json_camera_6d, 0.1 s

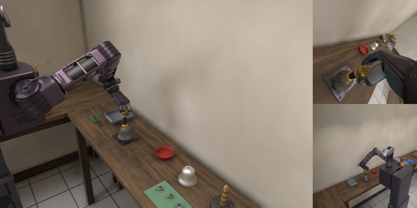R -165 42 1248, -1 89 46, 82 27 -50, 34, tips 13 16 104, 20 62 105, 5 62 105, -8 33 55, -18 33 50. Base. Camera 768, 1 -89 -46
{"arm": {"position": [-0.165, 0.042, 1.248], "rotation": [0.571, -0.373, 0.732, 0.821, 0.271, -0.502], "gripper": 0.034, "thumb": [0.013, 0.016, 0.104], "index": [0.020, 0.062, 0.105], "middle": [0.005, 0.062, 0.105], "ring": [-0.008, 0.033, 0.055], "little": [-0.018, 0.033, 0.050]}, "base": [0.000, 0.000, 0.000]}

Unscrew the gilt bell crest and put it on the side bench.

{"arm": {"position": [-0.165, 0.040, 1.249], "rotation": [0.766, -0.288, 0.574, 0.642, 0.358, -0.678], "gripper": 0.020, "thumb": [0.013, 0.026, 0.104], "index": [0.020, 0.057, 0.105], "middle": [0.005, 0.058, 0.105], "ring": [-0.008, 0.034, 0.055], "little": [-0.017, 0.033, 0.051]}, "base": [0.000, 0.000, 0.000]}
